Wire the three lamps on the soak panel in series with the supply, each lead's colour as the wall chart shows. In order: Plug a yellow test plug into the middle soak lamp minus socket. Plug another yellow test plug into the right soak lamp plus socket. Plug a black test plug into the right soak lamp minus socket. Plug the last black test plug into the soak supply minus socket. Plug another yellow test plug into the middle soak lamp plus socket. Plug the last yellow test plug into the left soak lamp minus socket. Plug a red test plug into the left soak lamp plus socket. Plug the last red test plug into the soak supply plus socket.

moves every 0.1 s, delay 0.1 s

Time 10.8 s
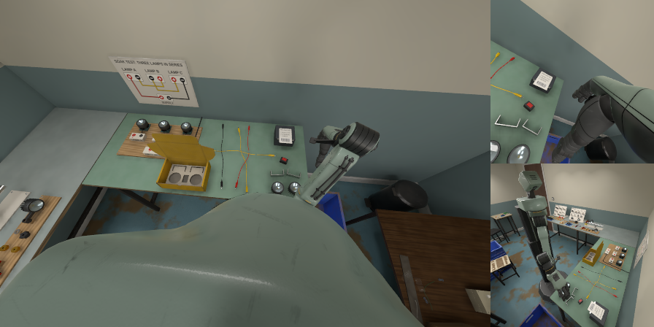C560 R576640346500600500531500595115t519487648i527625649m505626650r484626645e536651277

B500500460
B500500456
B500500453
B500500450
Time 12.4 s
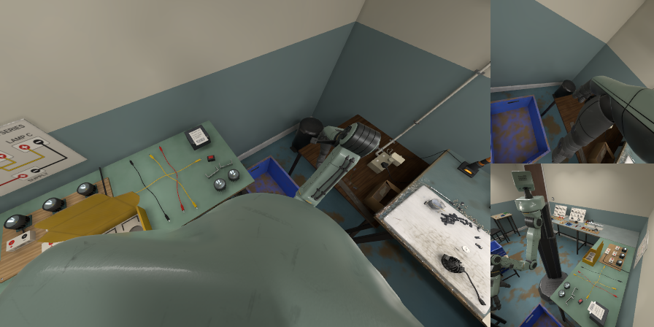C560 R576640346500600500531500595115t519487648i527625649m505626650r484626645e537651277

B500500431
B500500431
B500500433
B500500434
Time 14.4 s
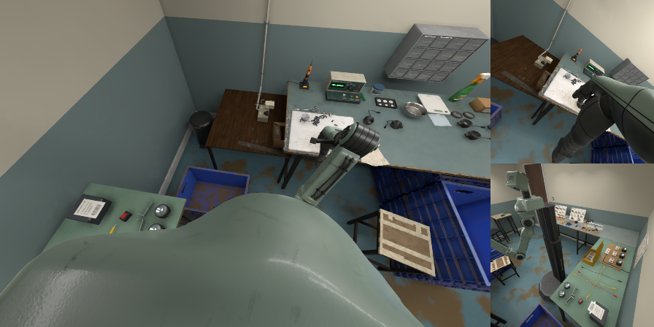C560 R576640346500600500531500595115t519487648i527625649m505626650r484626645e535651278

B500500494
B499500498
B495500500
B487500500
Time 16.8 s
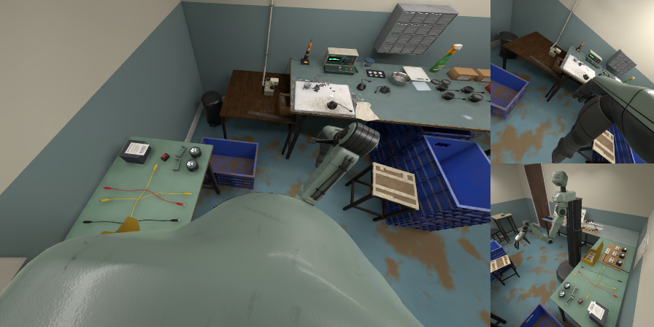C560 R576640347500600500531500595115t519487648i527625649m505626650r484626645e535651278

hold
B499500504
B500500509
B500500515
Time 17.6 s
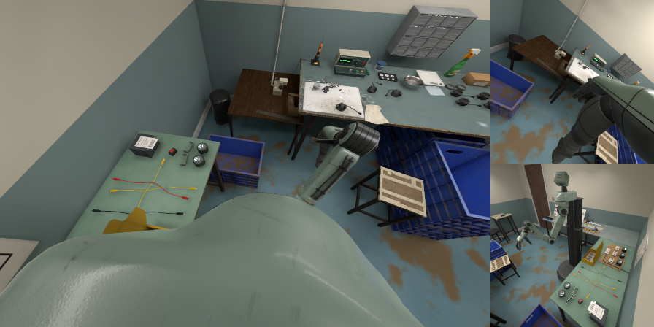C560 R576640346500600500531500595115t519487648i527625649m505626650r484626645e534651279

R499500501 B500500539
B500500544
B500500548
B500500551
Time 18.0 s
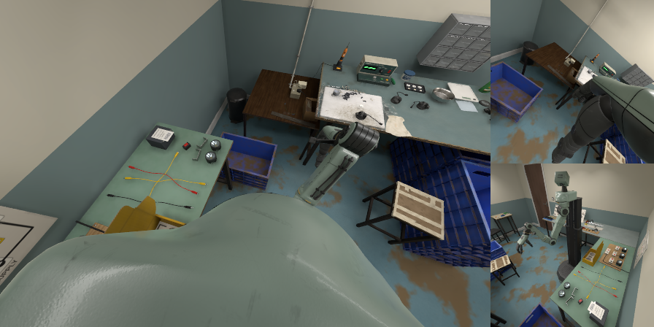C560 R576640347500600500531500595115t519487648i527625649m505626650r484626645e534651279

B500500555
B500500558
R499500500 B500500561
B500500563
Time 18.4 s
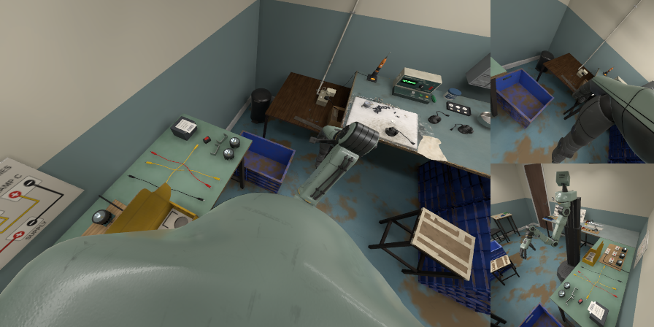C560 R576640346500600500531500595115t519487648i527625649m505626650r484626645e535651278

B500500565
B500500567
B500500568
B500500569
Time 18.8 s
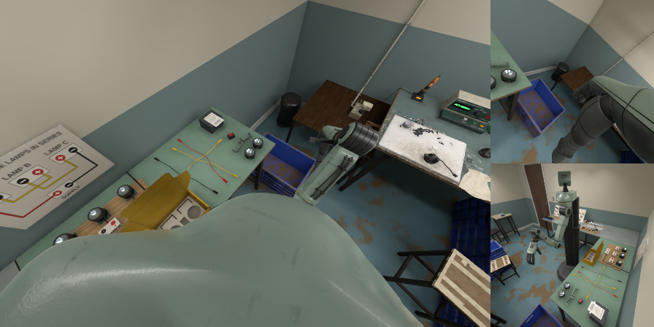C560 R575640347500600500531500595115t519487648i527625649m505626650r484626645e533651279

B500500568
B500500568
B500500568
B500500567
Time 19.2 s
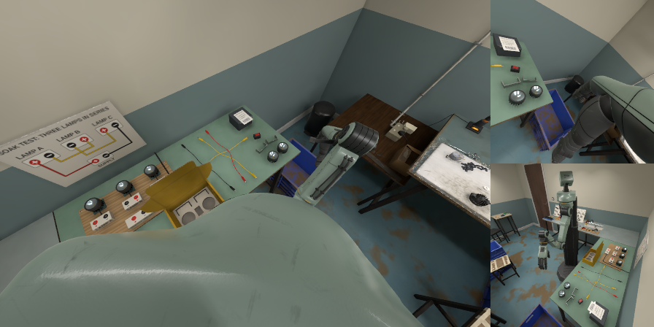C560 R575640347500600500531500595115t519487648i527625649m505626650r484626645e533651279

B500500566
B500500563
B500500561
B500500558
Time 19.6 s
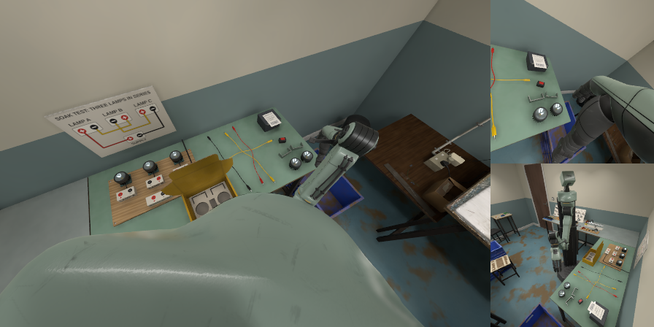C560 R575640347500600500531500595115t519487648i527625649m505626650r484626645e534651279

B500500555
B500500552
B500500549
B500500545
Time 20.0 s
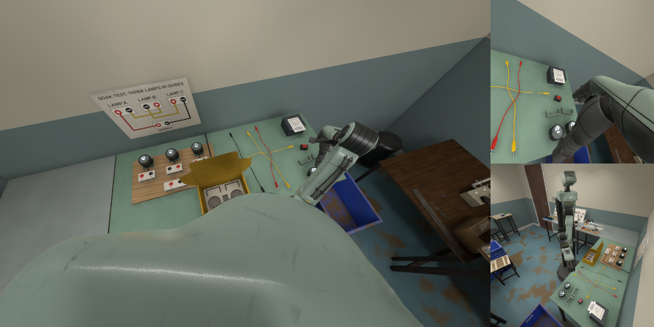C560 R575640347500600500531500595115t519487648i527625649m505626650r484626645e534651279

B500500540
B500500535
R501500499 B500500530
B500500525
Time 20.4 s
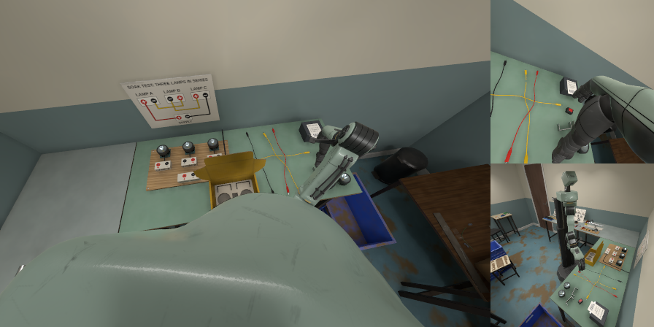C560 R575640347500600500531500595115t519487648i527625649m505626650r484626645e534651278

B500500520
B500500515
R501500500 B500500510
hold
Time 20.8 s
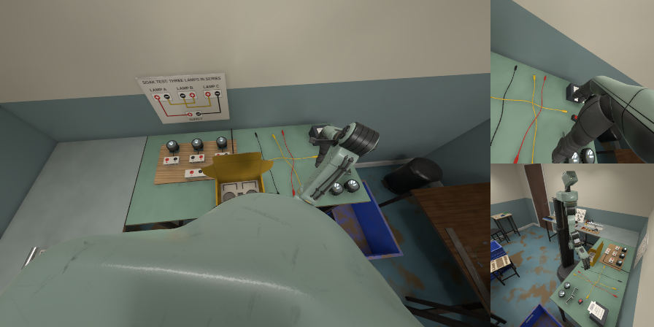C560 R576640346500600500531500595115t519487648i527625649m505626650r484626645e535651278

hold
hold
R500501500
R500506500e500506500
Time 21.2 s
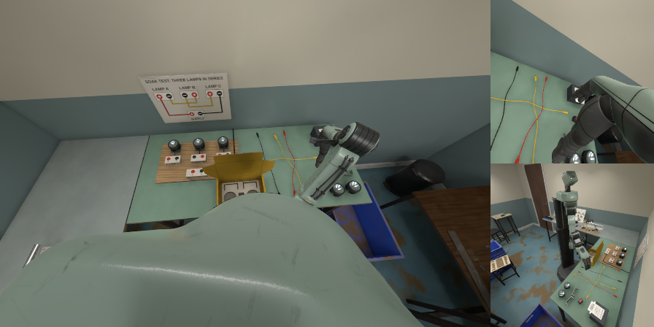C560 R576641346500600500531500595115t519487648i527625649m505626650r484626645e535651278

R500514500e500514500
R500521500e499520499
R500525500e497522498
R500524500e498522498
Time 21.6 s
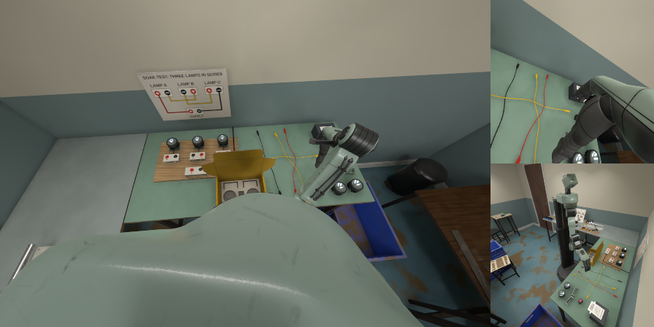C560 R576642346500600500531500595115t519487648i527625649m505626650r484626645e534651277

R500520500e500520500
R499519500e500520500
R499520500e500520500
R499520500e500520500
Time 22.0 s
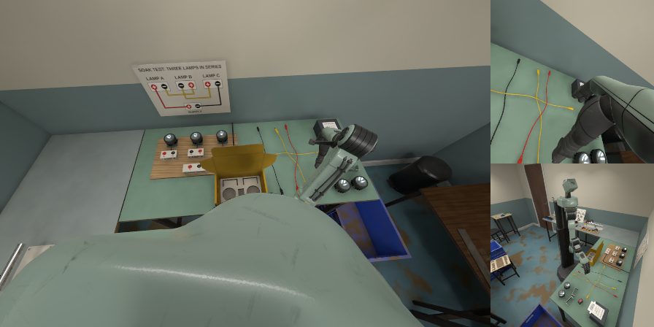C560 R576642346500600500531500595115t519487648i527625649m505626650r484626645e534652277

R500519500e500520501
R500516500e502518503
R500509500e504513504
hold
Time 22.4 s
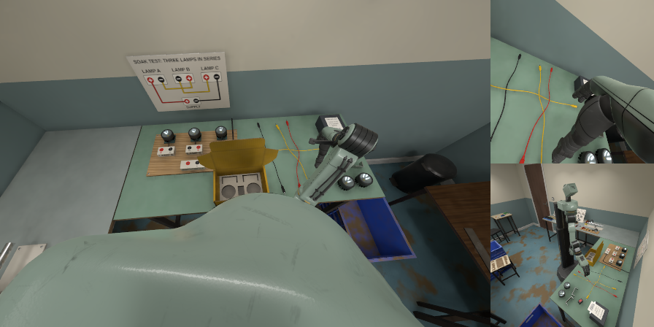C560 R576641346500600500531500595115t519487648i527625649m505626650r484626645e535651278

hold
hold
hold
hold
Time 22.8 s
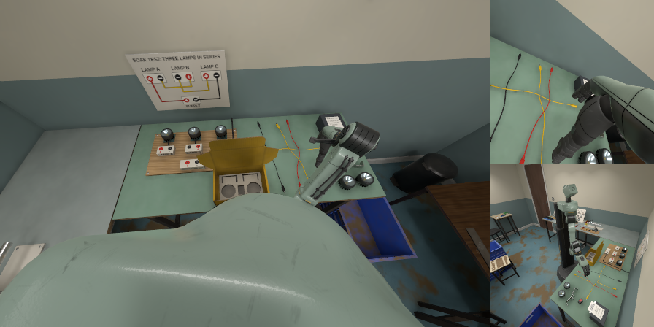C560 R576640346500600500531500595115t519487648i527625649m505626650r484626645e535651278

Rm500499500
Ri498500500m500482500r500490501
Ri495500500m500452485r500456495
Ri493500499m502437458r502428464
Rm503452445r503441441
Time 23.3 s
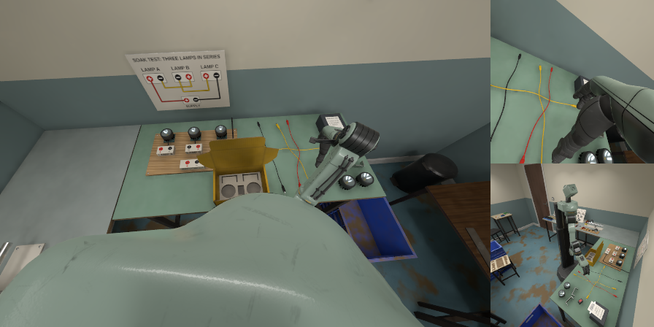C560 R576640346500600500531500595093t519487648i522625649m505573631r484574635e535651278

Rm502479460r503473449
Rr501495475
Rm500499495r500499492
Rr500501495
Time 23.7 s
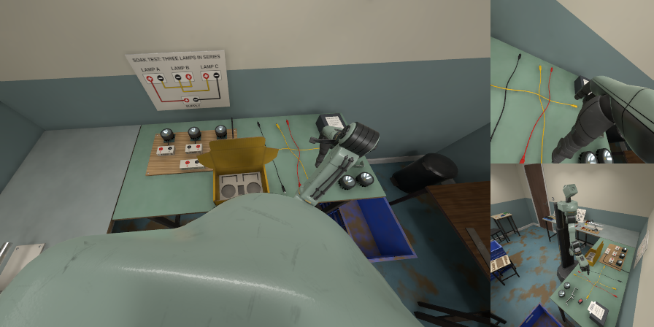C560 R576640346500600500531500595082t520487648i520625648m507552591r487547584e535651278

Rr500501496
R500501501500502500500t500503501i500491502
R501502504500507501500t500506501i500487502
R502504508501512502500t500509501i500487501
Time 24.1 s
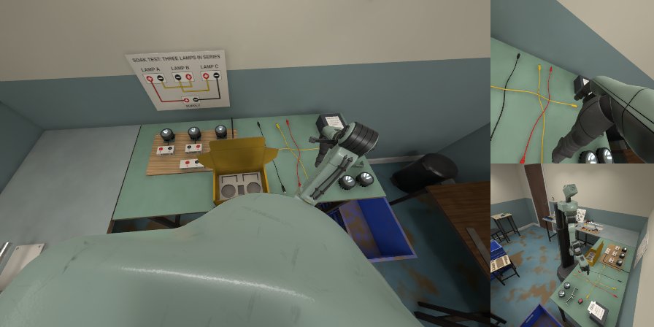C560 R576641347499600500535500594075t520490648i520616650m508552590r487548580e534651278

R504507511501518503500t500510500i500489500
R506510513501523503500t500510500i500490500
R509512516502525503500t500510500i500490495
R511513517502526503500t500510500i500490489
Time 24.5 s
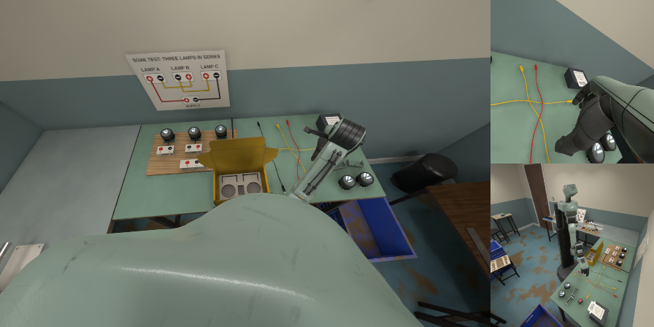C560 R579645353494600503563501577054t520503649i520601649m508552590r487548580e531651280

R513513518502526503500t500509497i501491484
R514513518503526502500t500510490i502492486
R515514518504527502500t501511483i501496492
R516515518504527502500t502509484i501496498
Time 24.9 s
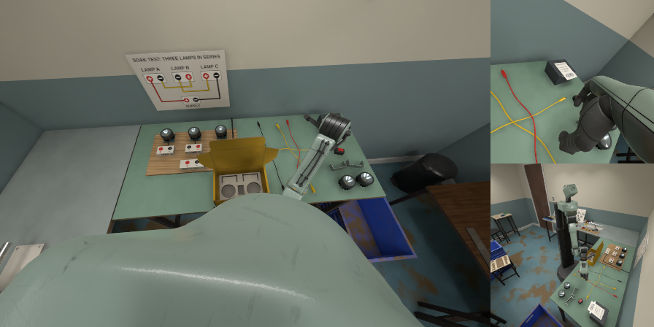C560 R585651361492599510589503546033t521518639i522589631m508552590r487548580e529650284

R517516518504526501500i500497500
R518516518504526501500t501504496
R517516517504526501500t500503499
R516517516504526500500t500503500
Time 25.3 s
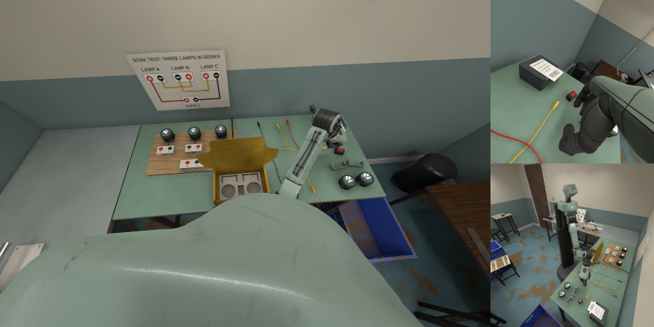C560 R593658370494598519600505507025t522525629i522586631m508552590r487548580e529647290

R516516515504526499500t499499501i500499499
R515516514504526499500t500501500
R513515513504524499500
R510514511504522499500
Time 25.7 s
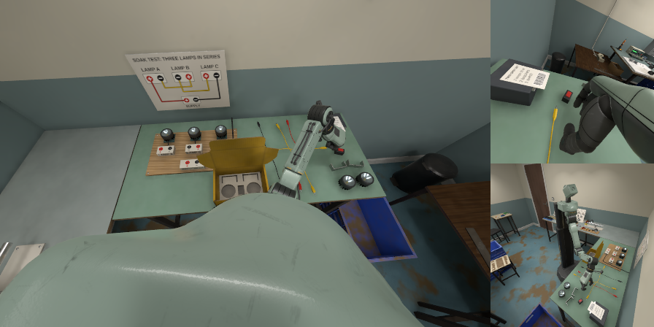C560 R600665376503597525595505469024t522526629i522586630m508552590r487548580e530643297

R509513509504521499500
R507512507503520498500
R505511506502519498500
R504510506502518499500
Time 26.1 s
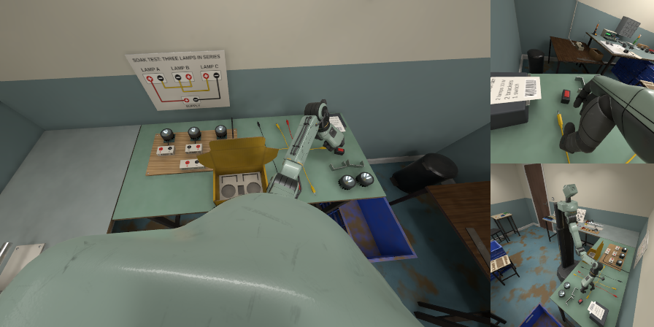C560 R603671380513595527581505441023t522526629i522586630m508552590r487548580e531637304

R503509505503517499500
R502509503503516498500
R500508503502515498500
R499508503501515499500
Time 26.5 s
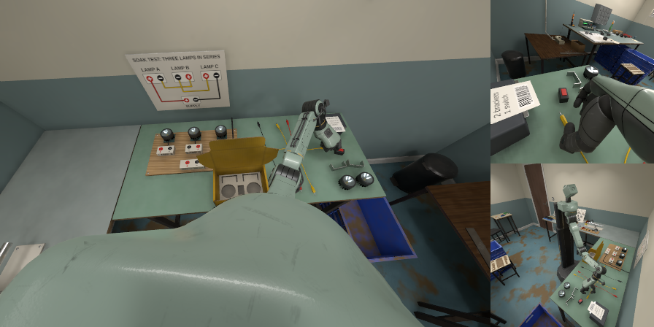C560 R605675382523594526563506423023t522526629i522586630m508552590r487548580e533631310

R498507502501514499500
R497507501501513498500
R497506500501511498500
R498503500501509499500
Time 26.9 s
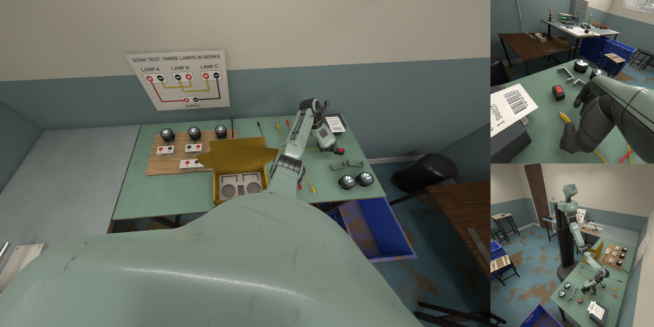C560 R604678382530593523547506412023t522526629i522586630m508552590r487548580e534625316

hold
hold
hold
R504509500500501500500t500501500i500500501
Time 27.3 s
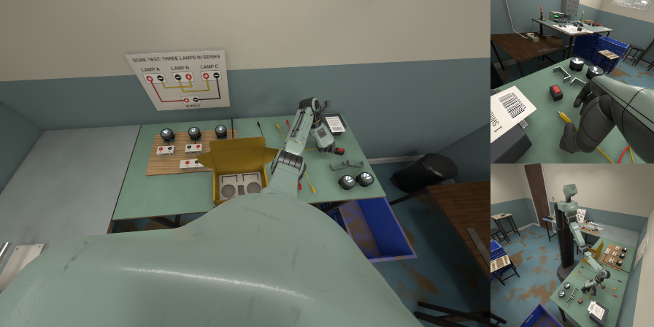C560 R604678382531592522543507410023t522526629i522586630m508552590r487548580e534623317

R507517501500502500500t500504500i500496501
R506518501t500505500
R504516501501501500500i501495500
R502514500i501494500
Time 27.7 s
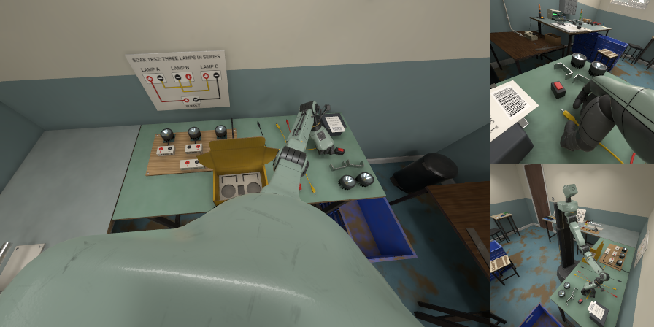C560 R606686382532592521541507409017t522531629i523581631m508552590r487548580e536619319

R500511500t500502500
R499507499t500502500i500495500
R499505500t500503500i500495501
Rt500503500i500496501
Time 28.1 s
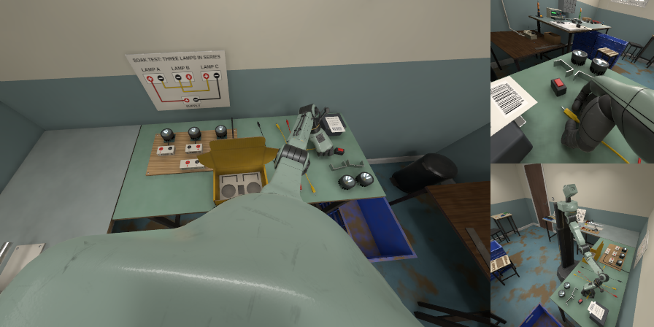C560 R607688382532592521541507409010t522534629i524575630m508552590r487548580e537618320

R499505501500500501500t500504500i500496501
Rt500504500i500496501
Rt500504500i500496501
Ri500496501
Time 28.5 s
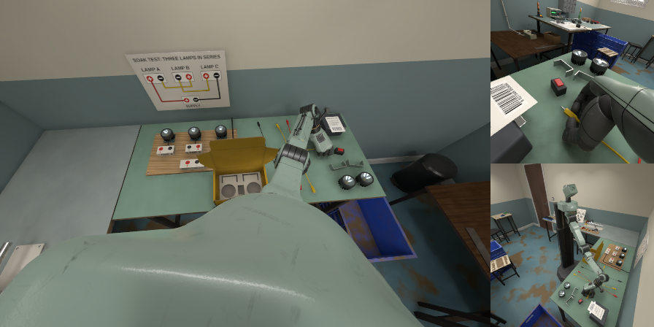C560 R607688382532592521541507409004t522538629i524570630m508552590r487548580e537618321

R499504501t500503500i501496501
Rt500502498i500499499m500500499
Rt500502498i500499499m500500498r500500498
Rt500504498i500497499m500500497r500500497
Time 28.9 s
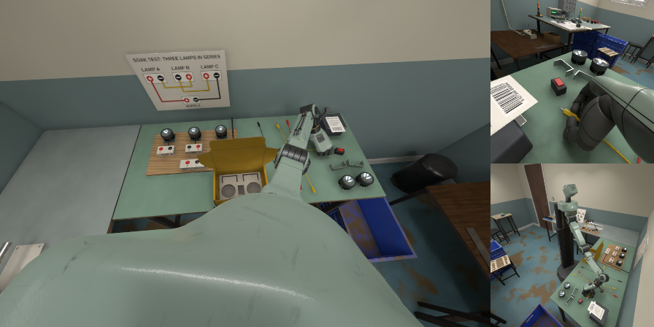C560 R607688382532592521541507409001t522540628i525568629m508552589r487548579e537618320

Rm500500497
R499501500r500501498
R499498500
R500494500
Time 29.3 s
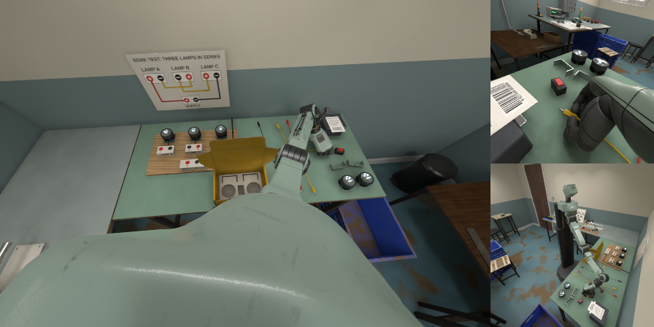C560 R606688382532592521541507409000t522541628i525567630m508552586r487549576e537618320

R500490500i500497499m500500499
R500486500t501503499i501496498m500500498r500500499
R500485500t501504499m500500497r500500497
R500490500t501505499i501495498m500500496r500500497
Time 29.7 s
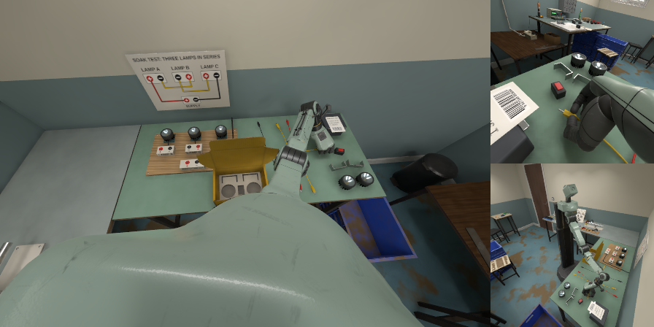C560 R606682382532592521541507409000t523541628i525566630m508552584r487549575e536620319

Rt501506498i501494497m500500496r500500497
Rt500506498i501493497m500500496r500501497
Rt500507497r500501497
R500499500m500501497r500501497
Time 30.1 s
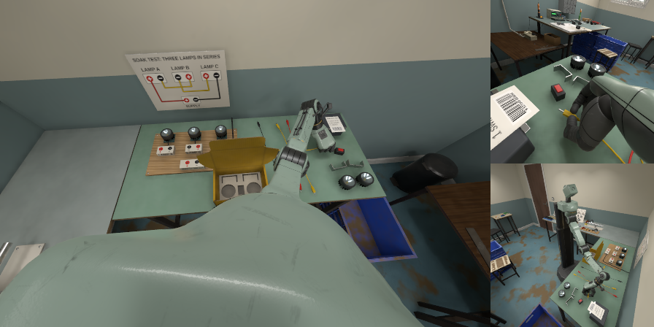C560 R606682382532592521541507409000t522542628i525566631m508552579r487550570e536620319

R500494501499498500500
R500488501498496499500t501507497i501492495m500501498r500501498
R499482502498495499500
R499478502498494499500
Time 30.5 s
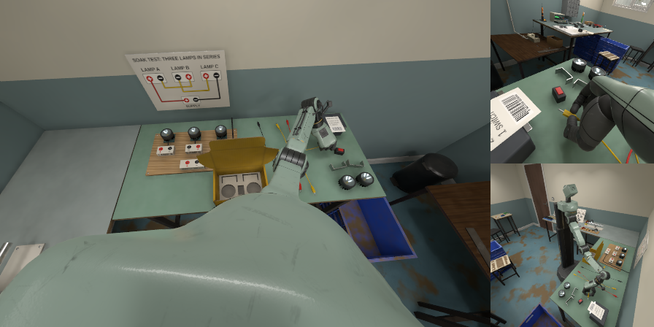C560 R606677383531593521545505411000t522542628i525566631m508554576r486551568e535621318

R499475502497492499500
R499473503497492498500t501509497i502491495
R499468504497491498500t501508497
R499463504496489497500t501510496i502490494
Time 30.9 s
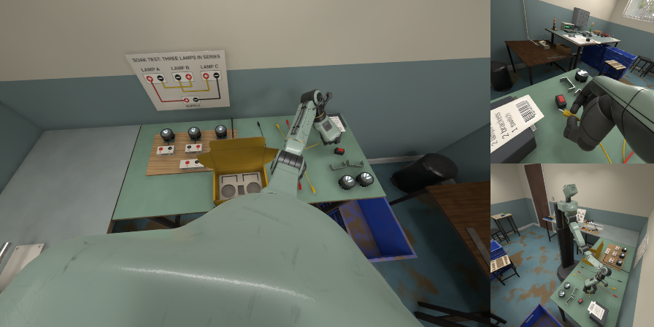C560 R606664384530593521557500418000t522542629i525566631m508554576r486551568e533624317

R498457504495487497500t501508497i501491495m500501499
R497451504495486497500t501509496i502490494
R497448504495485496500t502511495i503488493
R497448504495485495500t502513494i503487491
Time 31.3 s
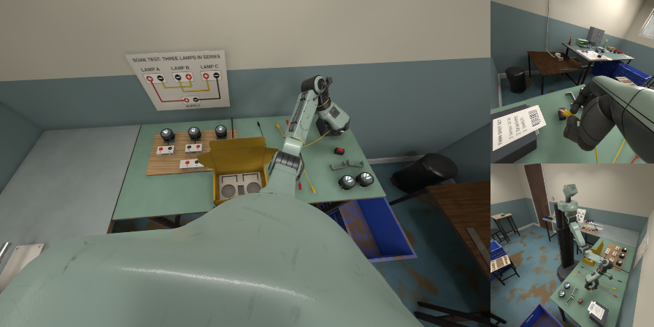C560 R605643386530593521573491432000t523542629i527566631m508555575r486551568e532624317

R497447504495485496500t502514493i501486490
R496447504495485496500t502516492i500485489
R495447503495486496500
R494447503496486495500
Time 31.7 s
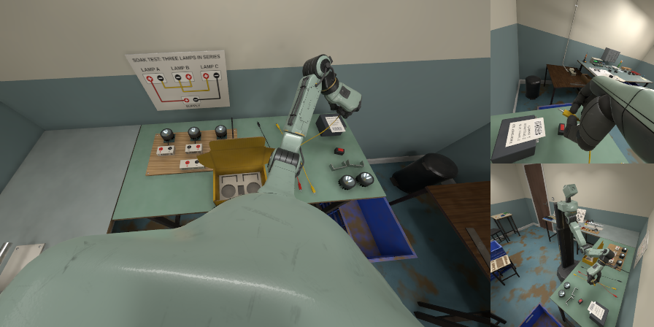C560 R603619387531593521586482451000t522542629i526566631m508555575r486551568e531621320

R493447502496486495500
R493448501495487495500
R492448501495487495500
R490448501496487495500
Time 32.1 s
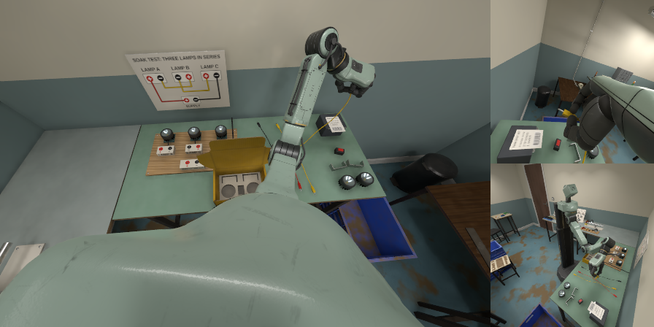C560 R600595388534592521592472472000t522542629i526566631m508555575r486551568e531615325

R488449501496488495500
R486449500496488494500
R483450499496488493500
R480452498496489493500t502514493i502486490
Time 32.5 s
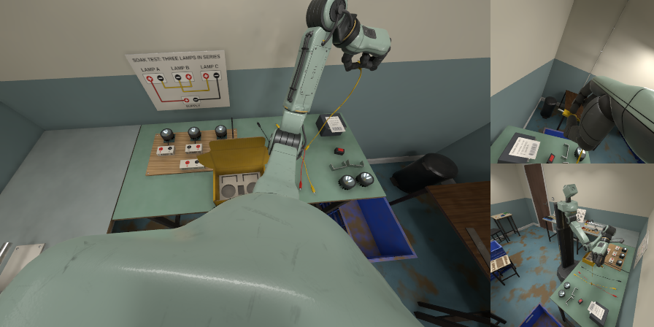C560 R593572388538590522592463492000t522542629i526566631m508555575r486551568e529606330

R476455497496489494500t503515492i503484489
R473458496496489493500
R469463496496490493500t502512495i502488492
R465468496496491493500t502512494i503487491
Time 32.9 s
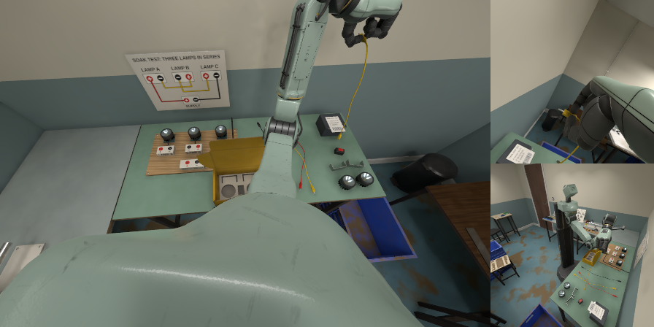C560 R582553386544587523588453510000t523542629i525565631m508555575r486551568e523599336

R461471496496491494500t502511495i502488492
R459475495496492494500t502509496i502490493
R456480494497492494500t502508497i502491494r500501499
R453484494497492494500t502509496i502490493
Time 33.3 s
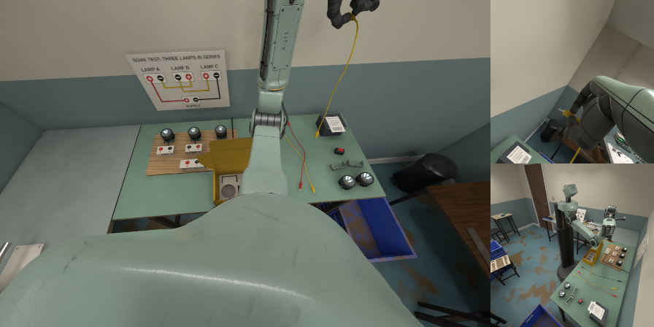C560 R563542384549584525580446524000t523542629i525565631m508555575r486552567e510595339

R450488494496492495500t502511495i502488492
R448492494496493496500t502513494i503487491
R447496494496493496500t502514493i503486490r500499501
R447499493496493496500t502516492i503485489
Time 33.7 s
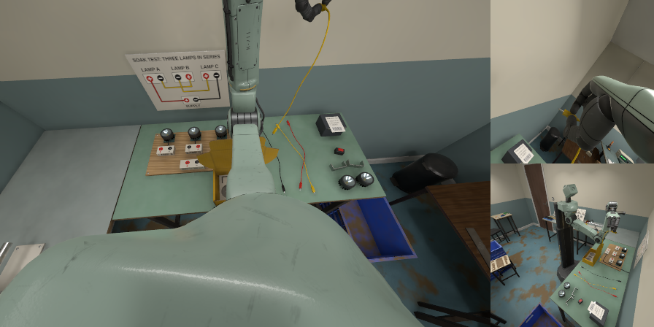C560 R544538382552581526574442534000t523542629i525565631m508555575r486552567e497594340

R447501493496492496500
R447501492496492497500
R448502492496492498500i502484489
R448503492496491498500
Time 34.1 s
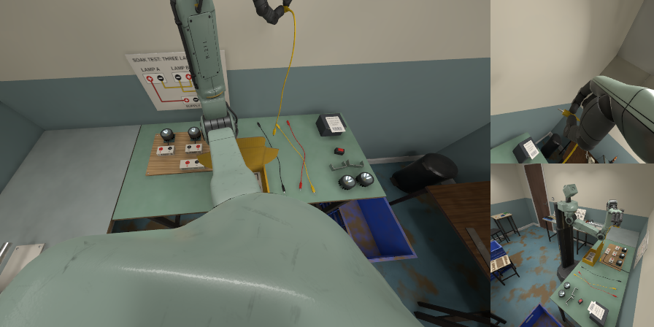C560 R517538378554579528564440548000t523542629i526565631m508555575r486551568e472596335

R448504491496491497500
R448504490496490497500
R448504489496489498500
R449505488496489498500
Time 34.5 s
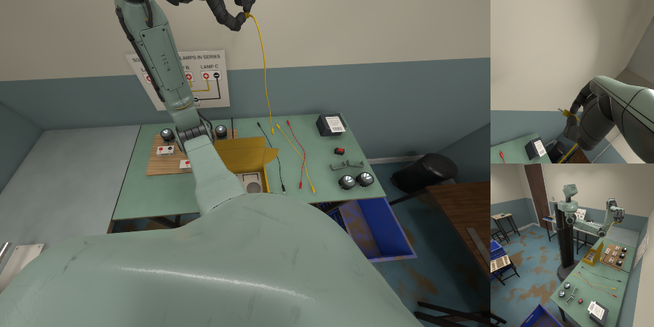C560 R494540373553579532553440560000t523542629i525565631m508555575r486551568e455598326

R449505487496489498500
R450505486496489497500t503513494i503486490
R450506485496489497500t502511495i502488491
R450506484496489497500t502510495i503489492r500501499
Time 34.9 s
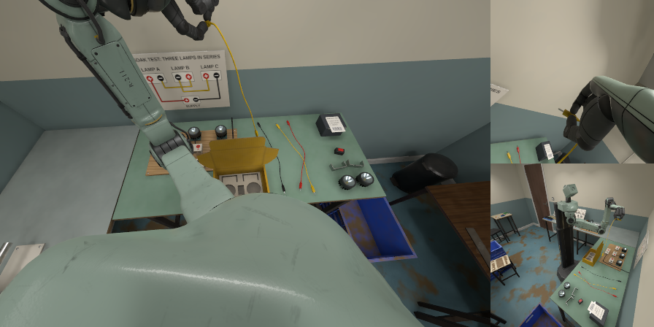C560 R471542367550578537538442572000t523542629i526565631m508555575r486551568e440599315

R451506483496488497500t502508497i501490493
R451506482496488497500t502507497i497491494
R451507480496489496500t502508496i498490493
R452507479497489496500t502507497i500491494
